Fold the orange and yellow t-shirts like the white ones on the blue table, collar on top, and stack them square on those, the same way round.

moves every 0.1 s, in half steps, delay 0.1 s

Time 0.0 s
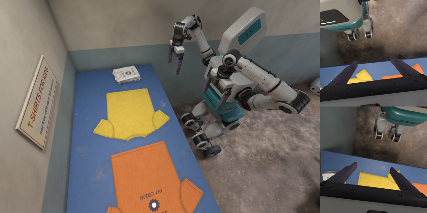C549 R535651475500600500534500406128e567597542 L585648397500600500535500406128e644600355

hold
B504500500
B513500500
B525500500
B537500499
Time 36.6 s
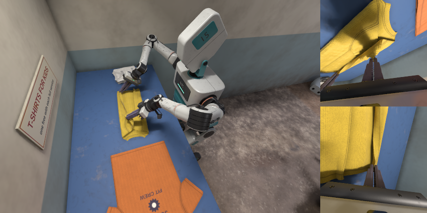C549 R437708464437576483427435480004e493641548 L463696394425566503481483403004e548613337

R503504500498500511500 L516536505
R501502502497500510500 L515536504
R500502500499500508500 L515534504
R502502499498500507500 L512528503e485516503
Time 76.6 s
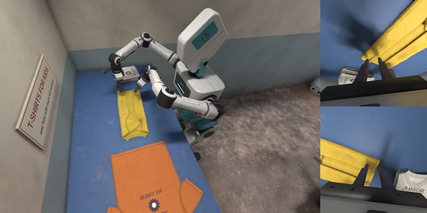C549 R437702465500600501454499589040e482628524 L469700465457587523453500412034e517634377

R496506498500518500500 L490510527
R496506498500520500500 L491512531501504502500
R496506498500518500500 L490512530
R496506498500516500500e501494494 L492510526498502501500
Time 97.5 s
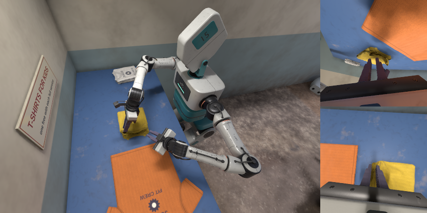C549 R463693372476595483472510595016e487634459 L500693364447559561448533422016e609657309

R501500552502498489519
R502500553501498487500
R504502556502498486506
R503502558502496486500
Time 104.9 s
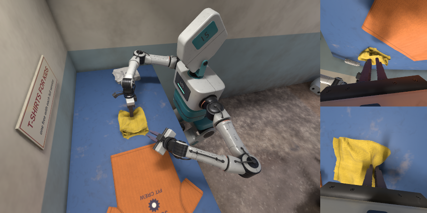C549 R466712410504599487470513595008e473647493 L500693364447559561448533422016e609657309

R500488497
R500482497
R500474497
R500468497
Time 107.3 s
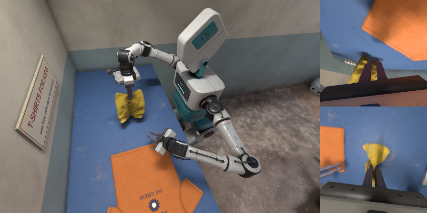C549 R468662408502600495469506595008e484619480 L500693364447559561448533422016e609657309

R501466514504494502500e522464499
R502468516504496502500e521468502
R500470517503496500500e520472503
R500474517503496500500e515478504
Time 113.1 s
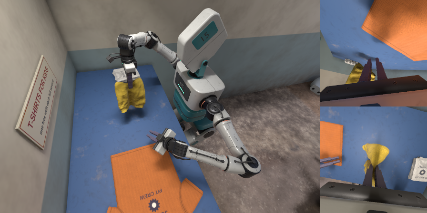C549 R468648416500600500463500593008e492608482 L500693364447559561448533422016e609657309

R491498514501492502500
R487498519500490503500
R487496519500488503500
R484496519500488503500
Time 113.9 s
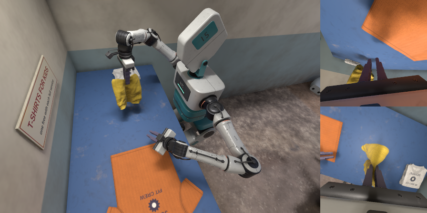C549 R461647424495600500447498585008e492606489 L500693364447559561448533422016e609657309

R477496527500484503500
R477496527501482504500
R478496528501482504500
R477496529499482506500
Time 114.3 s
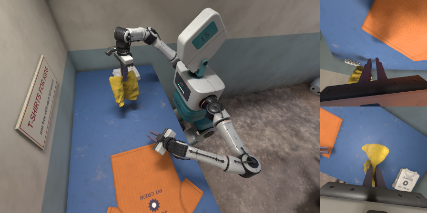C549 R456646430493600499437496578008e490607494 L500693364447559561448533422016e609657309

R475496531499482506500
R475496531501482504500
R475498531501482504500
R474498532499480506500
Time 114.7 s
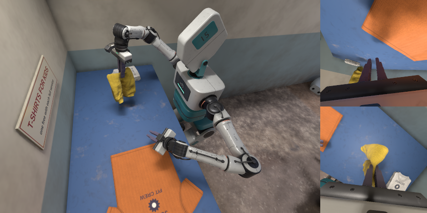C549 R451646437489599497427494568008e489608500 L500693364447559561448533422016e609657309

R473498534500480507500
R472498536500480507500
R470498534501478504500
R472498536501478504500
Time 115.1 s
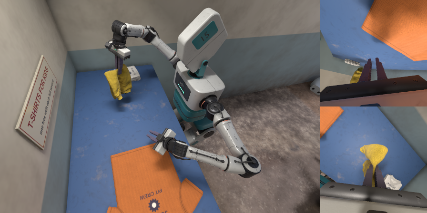C549 R445645443485599495419491558008e489609506 L500693364447559561448533422016e609657309

R472500536502478506500
R469500535502478506500
R468500534503480508500
R466500532505480506500
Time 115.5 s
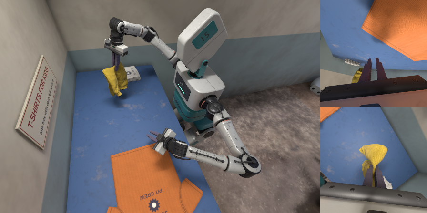C549 R438645451482598494411487543008e488611511 L500693364447559561448533422016e609657309

R465500533505478506500
R465500533505478506500
R465500533505478506500
R465500533503478508500e502504516
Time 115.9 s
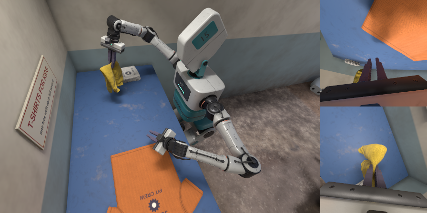C549 R431645458478597494406481528008e487613515 L500693364447559561448533422016e609657309

R465502533503478508500e502504516
R465500533505480506500e501506512
R466502532505480506500
R466502532505478506500
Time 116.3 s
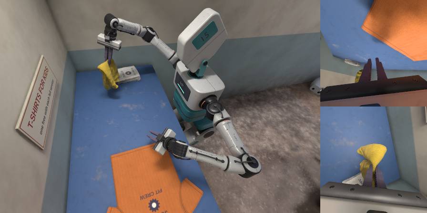C549 R422646467474596493404475510008e487615518 L500693364447559561448533422016e609657309

R468502534505478506500
R470502534503480508500
R472502533502480506500
R475502533504480505500
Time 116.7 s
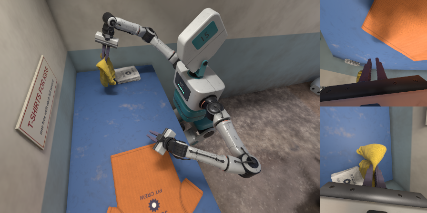C549 R415646474471595490405470494008e487617521 L500693364447559561448533422016e609657309

R475502533505482506500
R478502534505482506500
R480502534504482505500
R483504535502484506500
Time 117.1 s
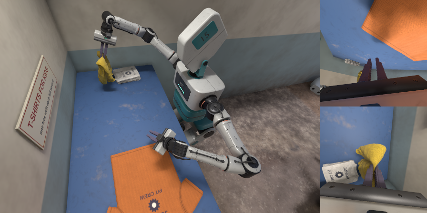C549 R410647481469594489408467480008e487619524 L500693364447559561448533422016e609657309

R483506535502486506500
R483508535501488504500
R484512532501490504500
R486516532501490504500
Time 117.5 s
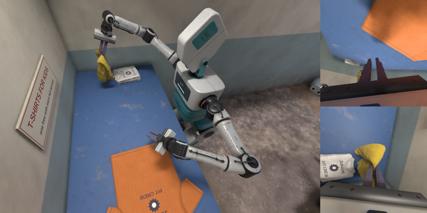C549 R406649489466593486412463471008e487622529 L500693364447559561448533422016e609657309

R488518531500490503500
R488518531500490503500
R488518528501492504500
R490518527501492504500
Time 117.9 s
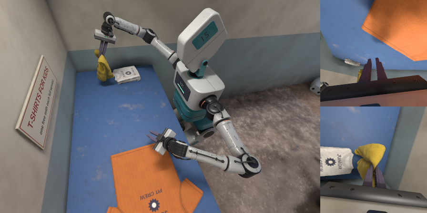C549 R403653496465592484415461465008e488626534 L500693364447559561448533422016e609657309

R491518524501492502500
R492516523501492502500
R493514520500494503500
R495508514500496503500
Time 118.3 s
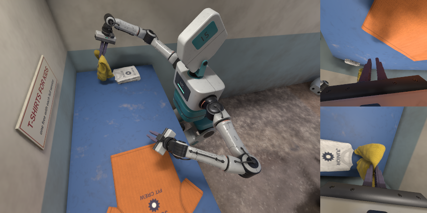C549 R401657501464592482418460460008e489628537 L500693364447559561448533422016e609657309

hold
hold
hold
hold
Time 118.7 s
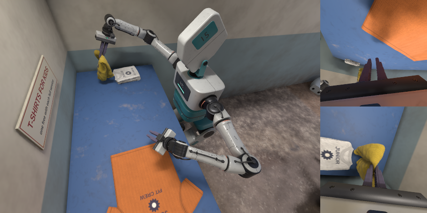C549 R401657501464591482418459460008e489629537 L500693364447559561448533422016e609657309

hold
hold
hold
hold
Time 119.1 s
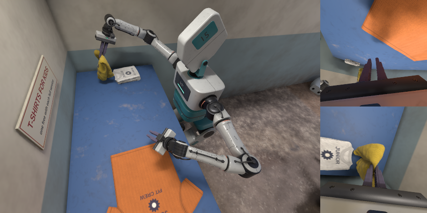C549 R401657501464591482418459460008e489629537 L500693364447559561448533422016e609657309

hold
hold
hold
hold
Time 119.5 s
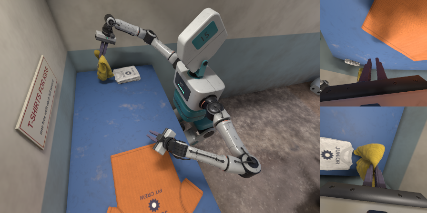C549 R401657501464591482418459460008e489629537 L500693364447559561448533422016e609657309

hold
hold
hold
hold
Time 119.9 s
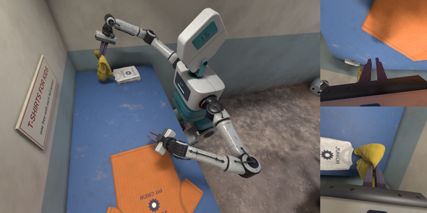C549 R401657501464591482418459460008e489629537 L500693364447559561448533422016e609657309

hold
Re503492500
Re507482500
Re512476499
Re513474498
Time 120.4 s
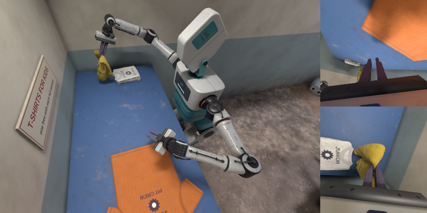C549 R401657501464591482418459460008e490627537 L500693364447559561448533422016e609657309

Re512472496
Re512472496
Re512472493
Re513472491
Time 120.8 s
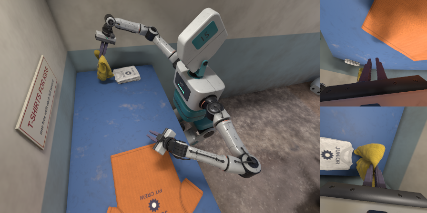C549 R401657501464591482418459460008e493619536 L500693364447559561448533422016e609657309

Re512472489
R500500500e512472489
Re511474487
Re509476486
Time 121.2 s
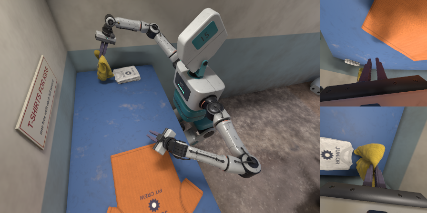C549 R401657501464591482418459460008e496613534 L500693364447559561448533422016e609657309

hold
hold
hold
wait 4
L500496500
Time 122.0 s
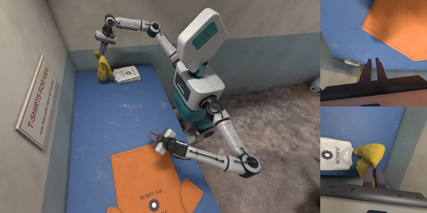C549 R401657501464591482418459460008e496612532 L500693364447559561448533422016e609657309

Re501492502 L500492500e500492500
Re502486506 L500486500e500484500
R500500500e501484509 L500482500e500480500
Re501484509 L500480500e500478500
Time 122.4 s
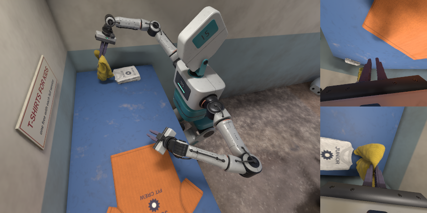C549 R401657501464591482418459460008e497609533 L500690364447559561448533422016e609654309

Re501482509 L500476500e500474500
Re500480510 L500472500e500470500
Re499478513 L500468500e500468500
Re499476513 L500464500e500464500
